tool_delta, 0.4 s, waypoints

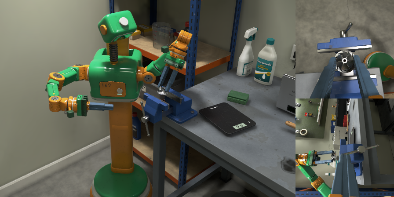R -150 744 1217, 100 7 1, -7 100 1, 0. L 75 698 1315, -37 87 -32, -66 -1 75, 35. Camera 1765, 0 50 87, 100 -1 0

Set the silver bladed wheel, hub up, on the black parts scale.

R500500500500500500500 L432413461527502454495
